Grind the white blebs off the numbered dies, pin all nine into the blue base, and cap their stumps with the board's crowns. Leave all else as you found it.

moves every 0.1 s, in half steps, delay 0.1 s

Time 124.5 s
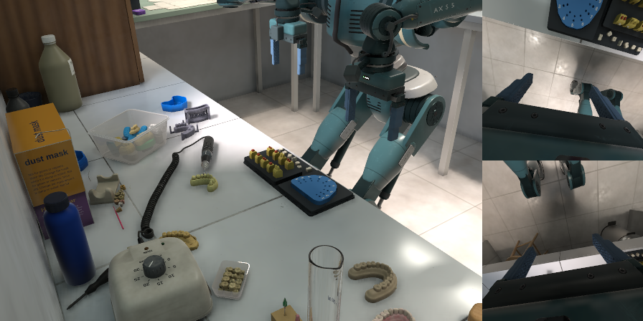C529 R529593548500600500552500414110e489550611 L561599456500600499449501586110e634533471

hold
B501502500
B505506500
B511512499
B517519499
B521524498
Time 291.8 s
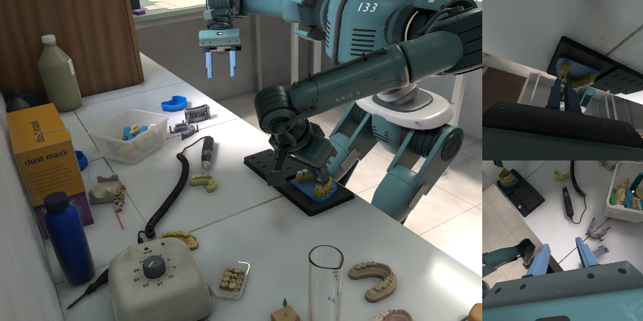C529 R482592530499577436400500501050e494564639 L533611431542582538433500574009e581545415

L508510503
L504510501
L500510500
L500508500
L500506500
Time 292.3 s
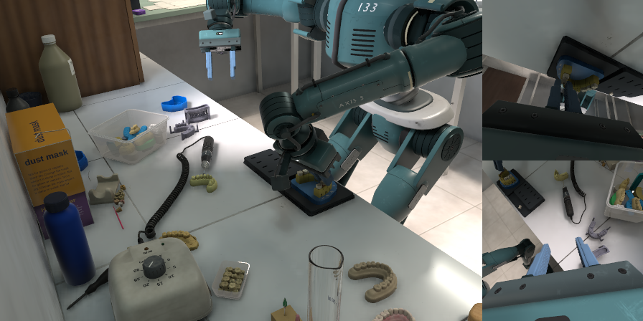C529 R482592530499577436400500501050e494564639 L535614431543582538433500574009e582546414

L500506500
L500506500
L500506500
hold
hold
L500504500500500500506
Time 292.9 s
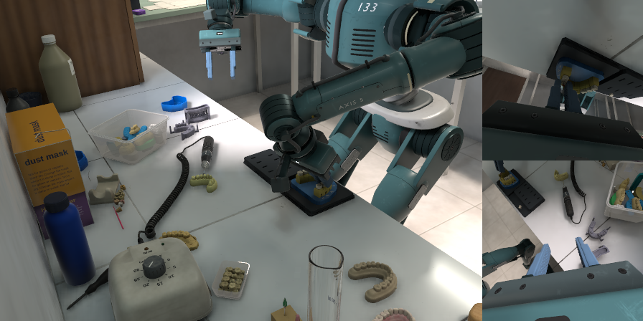C529 R482592531499577436400500501050e494564639 L535615431542582538433500574009e582546414

L499498501500498500500
L498482507500496500500
L493464521501494499500
L481472555506484497500
L469490589507474496500
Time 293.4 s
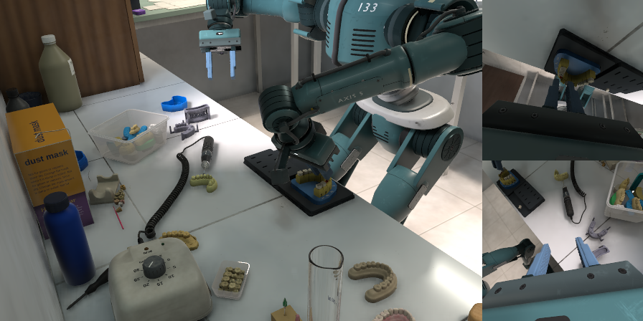C529 R482592530499577436400500501050e494564639 L534610434541581541430500571015e583545415

L465500605509468495500
L464498610510466493500
L461498610510464493500
L461502607509466495500e476520507
L469516583507472496500e483530503
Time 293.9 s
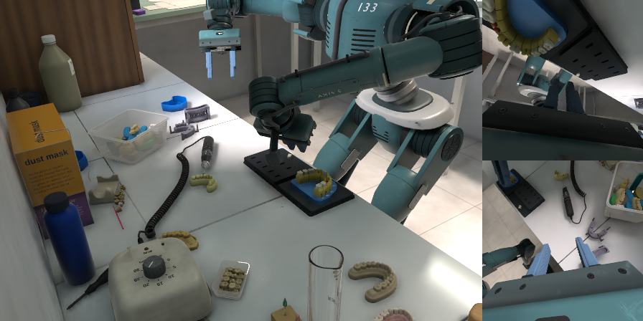C529 R482592530499577436400500501050e494564639 L524610462531576558412500548015e577547416

L479530556506482497500e487532501
L490538527504490499500e490524501
L497538508e494522500
L500524500e497512500
L499510499
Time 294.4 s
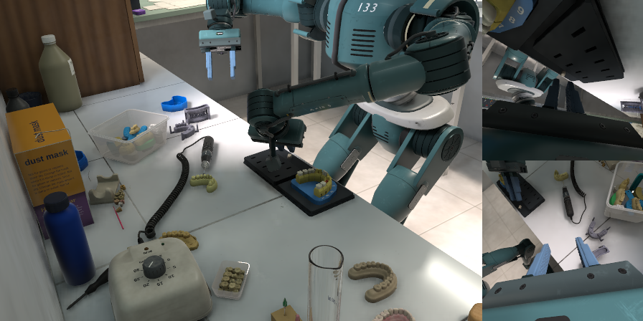C529 R482592530499577436400500501050e494564639 L520618472526573564407500537015e574553417

hold
hold
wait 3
L505506509
L510514516
L510520516
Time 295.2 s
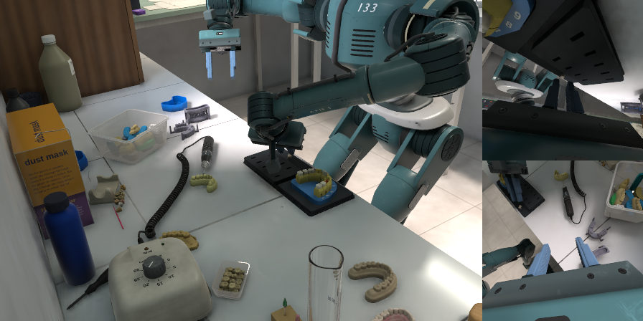C529 R482592530499577436400500501050e494564639 L520619473525573564407500537015e573554417

L508518514
L507516510
L504514507
hold
L501502501499500501497
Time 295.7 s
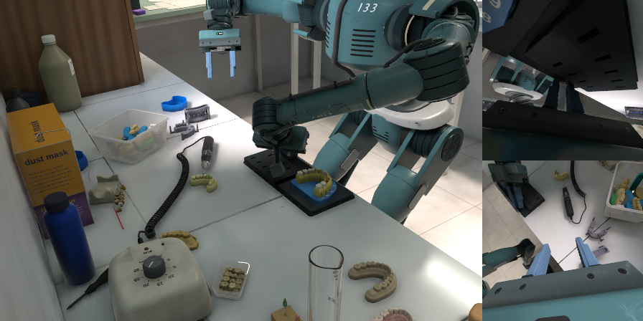C529 R482592530499577436400500501050e494564639 L522623476525573564407500537015e573556417

L501502501499500501492
L501502501500500500500
L499502501
hold
L499502501500500500497
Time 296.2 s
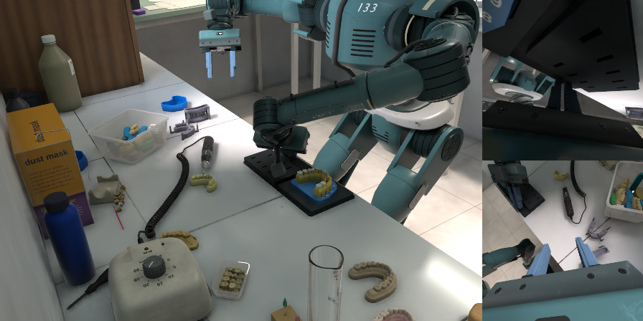C529 R482592530499577436400500501050e494564639 L522623476525573563407500537008e573556417

L499502501500500500504
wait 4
L499488501
L499472501
L500454500
L501446496500502500500
L506448475500504500500e516474496
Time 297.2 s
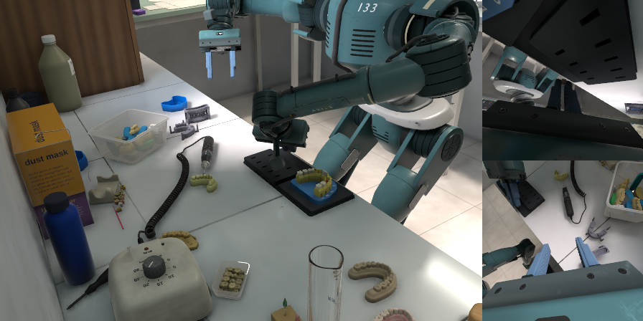C529 R482592530499577436400500501050e494564639 L522618476525573563407500537008e574554417

L512462449500508500500e521478493
L519478418500512500500
L523494397501516499500
L526500389501516499500
L526502389499516499500e519504493
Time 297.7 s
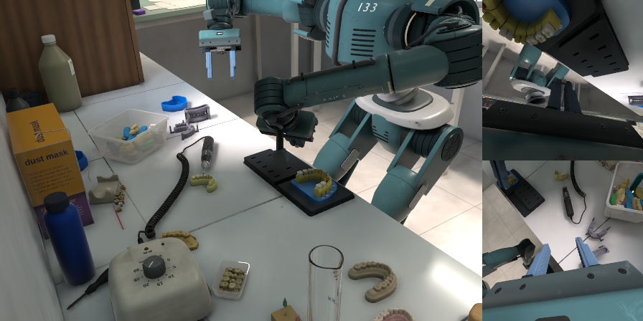C529 R482592530499577436400500501050e494564639 L526609460530573561411500545008e580551414

L526502392497518500500e510502496
L523502400500516500500e504500499
L518504424500512500500e500500500
L512506449499510499500e499504501
L506504475
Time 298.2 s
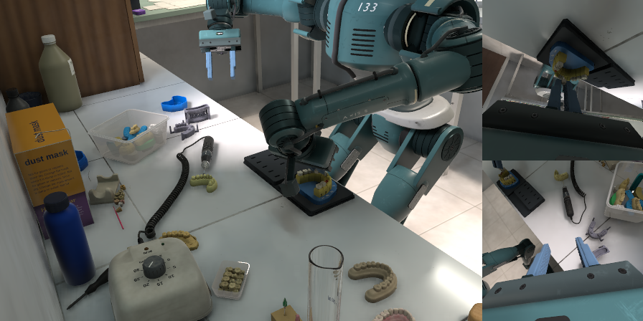C529 R482592530499577436400500501050e494564639 L533610434538573557417499556008e583552413

hold
hold
L499500501
hold
hold
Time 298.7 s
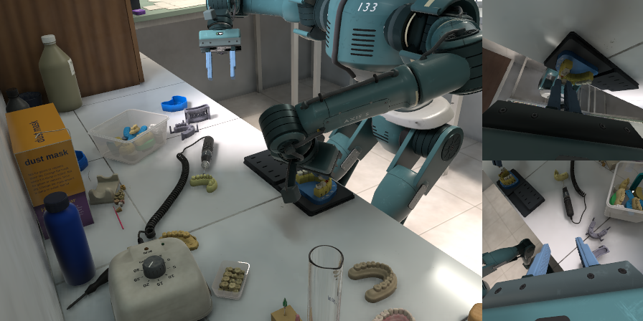C529 R482592530499577436400500501050e494564639 L533610431540573555419500558008e583552413

hold
L508506509
L517510514
L515512513499498501500
L510512507
L504512504
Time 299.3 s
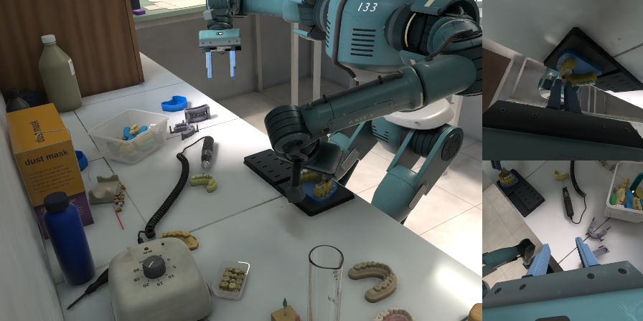C529 R482592530499577436400500501050e494564639 L536612433540573555419500558008e586553412

L501512501
L500508500
L500506500
L500506500
L500506500
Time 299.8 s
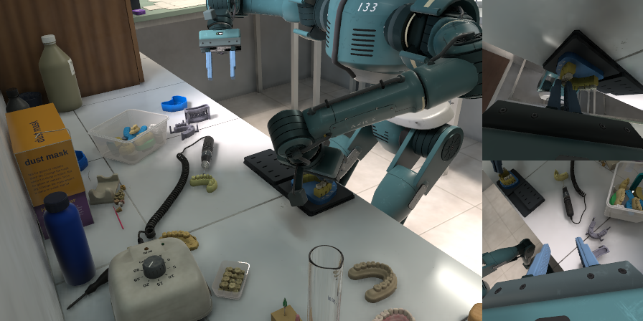C529 R482592530499577436400500501050e494564639 L536614434539574555418500558008e586554412

L500504500
hold
hold
L500502500500500500510
L500498500500500500506
L503484500
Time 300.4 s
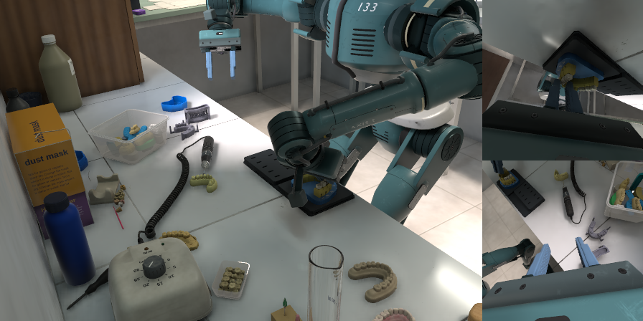C529 R482592530499577436400500501050e494564639 L536615434539573555418500558016e586554412

L509466497500500500508
L527454491
L547452483500500500520
L563450476
L570450474500500500513e574482493
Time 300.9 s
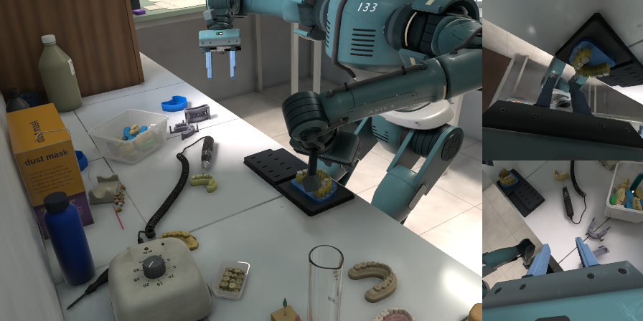C529 R482592530499577436400500501050e494564639 L544605431539574555418500558034e593551411

L568452476
L564456477501500499507
L553464480
L540474487
L521486493
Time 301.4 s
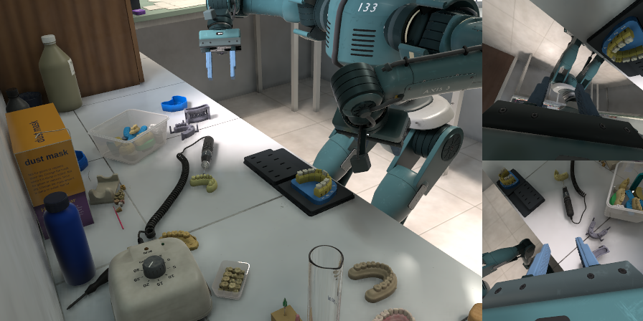C529 R482592530499577436400500501050e494564639 L560594426539573556418500557050e611549410

hold
hold
L500500500
hold
hold
